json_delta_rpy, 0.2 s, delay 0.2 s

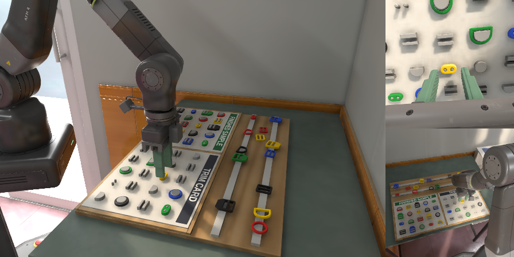R 449 -234 45, 0 0 -100, 44 90 0, 36. Camera 430 -854 439, 13 89 -43, 99 -15 -2

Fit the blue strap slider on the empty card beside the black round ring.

{"arm": {"position": {"x": 47.2, "y": 8.9, "z": 3.8}, "rotation": {"roll": 0.0, "pitch": 0.0, "yaw": -1.3}, "grip": 0.40}}
